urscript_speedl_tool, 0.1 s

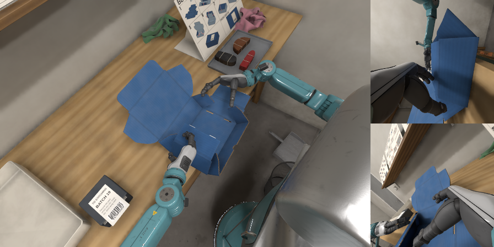R 67 663 483, -52 12 -84, -85 3 53, 96, tips 15 -12 123, 21 106 124, 4 106 125. L -78 697 307, -36 60 71, -70 33 -63, 68, tips 15 -6 125, 21 -88 126, 4 -88 125. Base. Camera 1628, -7 87 49, 100 8 0

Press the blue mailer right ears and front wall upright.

speedl(in_tool([0.000, 0.000, 0.000, 0.00, 0.00, 0.00]), a=5) # right
rq_move(0) # right
set_thumb([0.000, 0.000, 0.000]) # right
set_index([0.000, 0.000, 0.000]) # right
set_middle([0.000, 0.000, 0.000]) # right
speedl(in_tool([0.000, 0.000, 0.000, 0.00, 0.00, 0.00]), a=5) # left
rq_move(78) # left
set_thumb([0.000, 0.000, 0.000]) # left
set_index([0.000, 0.000, 0.000]) # left
set_middle([0.000, 0.000, 0.000]) # left
set_base([0.000, 0.000, 0.00])
